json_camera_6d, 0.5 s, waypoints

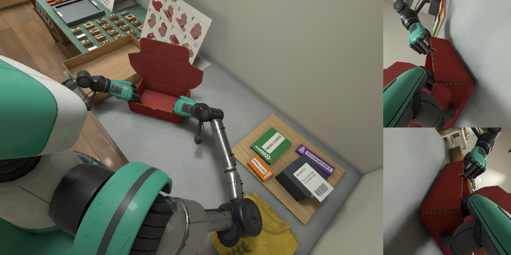R -41 -74 861, -4 -7 100, -95 -29 -6, 4, tips 13 34 123, 23 53 125, 5 53 126, -10 43 56, -22 42 51. L -251 -131 883, 30 4 95, -92 -26 30, 4, tips 13 -32 123, 23 -52 124, 6 -51 126, -10 -44 56, -22 -42 51. Base. Camera 734, 4 -52 -85
{"right": {"position": [-0.041, -0.074, 0.861], "rotation": [-0.294, 0.954, 0.057, -0.955, -0.291, -0.062], "gripper": 0.004, "thumb": [0.013, 0.034, 0.123], "index": [0.023, 0.053, 0.125], "middle": [0.005, 0.053, 0.126], "ring": [-0.010, 0.043, 0.056], "little": [-0.022, 0.042, 0.051]}, "left": {"position": [-0.251, -0.131, 0.883], "rotation": [-0.263, 0.964, 0.044, -0.916, -0.264, 0.302], "gripper": 0.004, "thumb": [0.013, -0.032, 0.123], "index": [0.023, -0.052, 0.124], "middle": [0.006, -0.051, 0.126], "ring": [-0.010, -0.044, 0.056], "little": [-0.022, -0.042, 0.051]}, "base": [0.000, 0.000, 0.000]}

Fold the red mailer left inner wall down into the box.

{"right": {"position": [-0.042, -0.073, 0.859], "rotation": [-0.294, 0.954, 0.061, -0.955, -0.291, -0.061], "gripper": 0.000, "thumb": [0.015, 0.051, 0.117], "index": [0.021, 0.044, 0.121], "middle": [0.005, 0.041, 0.119], "ring": [-0.010, 0.043, 0.056], "little": [-0.022, 0.042, 0.051]}, "left": {"position": [-0.252, -0.131, 0.882], "rotation": [-0.261, 0.964, 0.047, -0.916, -0.263, 0.303], "gripper": 0.000, "thumb": [0.015, -0.049, 0.117], "index": [0.021, -0.043, 0.122], "middle": [0.005, -0.039, 0.120], "ring": [-0.010, -0.043, 0.056], "little": [-0.022, -0.042, 0.051]}, "base": [0.001, -0.002, 0.003]}
